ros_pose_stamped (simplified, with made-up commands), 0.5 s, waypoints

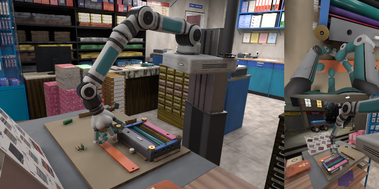R 541 246 32, -41 4 -91, 38 92 -13, 24, tips 0 -15 146, 25 -8 109, 10 15 146, -16 22 109, -26 -8 109. Base. Camera 689 1080 485, -30 -91 -27, -95 31 2
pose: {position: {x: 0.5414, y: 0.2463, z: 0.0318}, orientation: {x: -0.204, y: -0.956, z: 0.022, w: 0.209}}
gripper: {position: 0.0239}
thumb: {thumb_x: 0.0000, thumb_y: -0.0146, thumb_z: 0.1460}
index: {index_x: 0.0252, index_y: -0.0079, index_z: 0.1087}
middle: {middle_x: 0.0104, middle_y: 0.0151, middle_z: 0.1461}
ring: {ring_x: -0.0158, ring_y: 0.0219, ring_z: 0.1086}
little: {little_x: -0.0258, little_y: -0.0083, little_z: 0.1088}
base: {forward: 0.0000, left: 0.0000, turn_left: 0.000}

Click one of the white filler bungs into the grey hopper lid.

pose: {position: {x: 0.5641, y: 0.2684, z: 0.0582}, orientation: {x: -0.285, y: -0.955, z: 0.000, w: 0.079}}
gripper: {position: 0.0093}
thumb: {thumb_x: 0.0000, thumb_y: -0.0113, thumb_z: 0.1441}
index: {index_x: 0.0248, index_y: -0.0078, index_z: 0.1093}
middle: {middle_x: 0.0082, middle_y: 0.0111, middle_z: 0.1440}
ring: {ring_x: -0.0158, ring_y: 0.0220, ring_z: 0.1085}
little: {little_x: -0.0258, little_y: -0.0086, little_z: 0.1090}
